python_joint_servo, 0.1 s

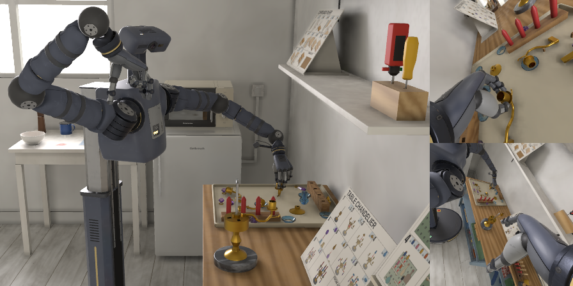R joints 51 125 -17 92 154 -107 -53, 220 -460 607, 0 0 -100, 50 87 0, 96, tips 15 -12 123, 24 106 124, 6 107 125, -10 40 66, -21 39 60. L joints 70 61 -102 58 142 -53 -93, 536 446 73, 1 0 -100, -46 89 0, 23, tips 15 -28 124, 24 -66 125, 6 -67 125, -10 -41 66, -21 -39 59. Torso joints 744. Base. Camera 747 -1639 829, -23 94 -26, 97 24 1
right.servo_j([0.890, 2.177, -0.295, 1.607, 2.687, -1.866, -0.925])
right.gripper.move(0.096)
right.move_thumb(0.015, -0.012, 0.123)
right.move_index(0.024, 0.106, 0.124)
right.move_middle(0.006, 0.107, 0.125)
right.move_ring(-0.010, 0.040, 0.066)
right.move_little(-0.021, 0.039, 0.060)
left.servo_j([1.227, 1.072, -1.787, 1.016, 2.482, -0.917, -1.615])
left.gripper.move(0.023)
left.move_thumb(0.015, -0.028, 0.124)
left.move_index(0.024, -0.066, 0.125)
left.move_middle(0.006, -0.067, 0.125)
left.move_ring(-0.010, -0.041, 0.066)
left.move_little(-0.021, -0.039, 0.059)
torso.move(0.744)
base.move(0.000, 0.000, 0.000)

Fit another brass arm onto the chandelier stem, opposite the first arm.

right.move_ring(-0.010, 0.040, 0.065)
right.move_little(-0.021, 0.039, 0.059)
left.gripper.move(0.004)
left.move_thumb(0.018, -0.056, 0.115)
left.move_index(0.022, -0.050, 0.121)
left.move_middle(0.006, -0.052, 0.120)
left.move_ring(-0.010, -0.041, 0.063)
left.move_little(-0.021, -0.039, 0.056)
